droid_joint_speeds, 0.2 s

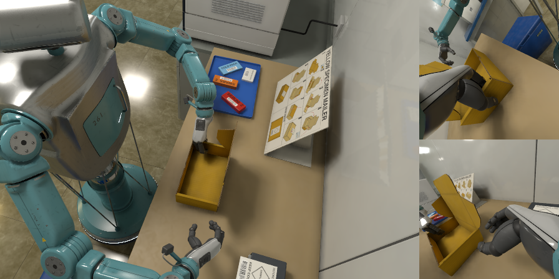R joints 39 35 -16 71 98 -76 -4, 524 -223 975, -33 76 -56, 92 39 -1, 35, tips 15 23 124, 21 73 125, 4 74 125. L joints 48 42 -62 108 67 -55 -42, 442 100 889, 28 0 -96, 0 100 0, 9, tips 15 -35 125, 18 -59 126, 4 -59 126. Torso joints 346. Base. Camera 546 -470 1843, -8 54 -84, 96 26 7

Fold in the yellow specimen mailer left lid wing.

[0.16, -0.19, -0.03, -0.27, -0.09, 0.15, 0.03, 0.59, 0.000, 0.000, 0.000, 0.000, 0.000, 0.000, 0.000, 0.000, 0.000, 0.16, 0.04, 0.08, 0.20, 0.08, -0.21, 0.18, 0.73, 0.000, 0.054, -0.005, 0.010, -0.049, -0.005, 0.000, -0.047, -0.005, 0.000, 0.000, 0.000, 0.00]
